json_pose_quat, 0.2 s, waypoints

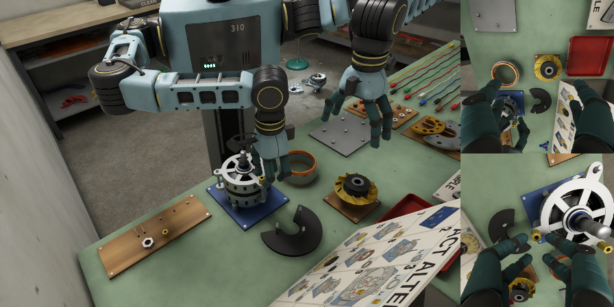R 440 54 124, 0 0 -100, -98 -19 0, 25, tips 19 -21 130, 19 20 131, -19 16 130, -19 -16 129. L 423 241 220, 0 0 -100, 87 49 0, 110, tips 19 63 131, 19 -63 131, -19 -63 131, -19 63 132. Base. Camera 917 -51 611, -76 3 -65, 12 99 -9
{"right": {"position": [0.440, 0.054, 0.124], "rotation": [0.001, 0.772, -0.636, -0.001], "gripper": 0.025, "thumb": [0.019, -0.021, 0.130], "index": [0.019, 0.020, 0.131], "middle": [-0.019, 0.016, 0.130], "ring": [-0.019, -0.016, 0.129]}, "left": {"position": [0.423, 0.241, 0.220], "rotation": [0.000, 0.504, 0.864, 0.000], "gripper": 0.110, "thumb": [0.019, 0.063, 0.131], "index": [0.019, -0.063, 0.131], "middle": [-0.019, -0.063, 0.131], "ring": [-0.019, 0.063, 0.132]}, "base": [0.000, 0.000, 0.000]}

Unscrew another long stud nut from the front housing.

{"right": {"position": [0.452, 0.052, 0.124], "rotation": [0.001, 0.538, -0.843, -0.002], "gripper": 0.026, "thumb": [0.018, -0.021, 0.130], "index": [0.019, 0.021, 0.131], "middle": [-0.019, 0.020, 0.130], "ring": [-0.019, -0.021, 0.131]}, "left": {"thumb": [0.019, 0.064, 0.131], "index": [0.019, -0.064, 0.131], "middle": [-0.019, -0.064, 0.131]}, "base": [0.000, 0.000, -0.001]}
